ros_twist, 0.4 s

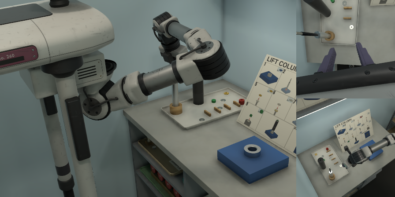R 639 162 251, 33 11 -94, 21 -98 -4, 50. Base. Camera -106 -1036 819, 40 81 -43, 87 -48 -8

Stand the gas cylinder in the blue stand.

twist: {linear: {x: 0.021, y: 0.195, z: -0.096}, angular: {x: 0.02, y: -0.26, z: 0.50}}
gripper: {position: 0.050}
cmd_vel: {linear: {x: 0.000, y: 0.000}, angular: {z: 0.000}}
